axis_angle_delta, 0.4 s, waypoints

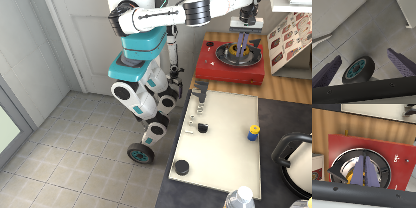R 524 -36 926, 0 0 -100, -100 -1 0, 5. L 100 319 288, -2 -6 -100, 88 -48 1, 128. Base. Camera 463 -1016 1512, -27 67 -69, 95 30 -8

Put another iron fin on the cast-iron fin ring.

right position: 0.1 0.0 0.0; rotation: -0.74 -0.67 0.03 0.1; gripper: 1.7
left position: 0.0 0.0 0.0
base: 0.0 0.0 0.0
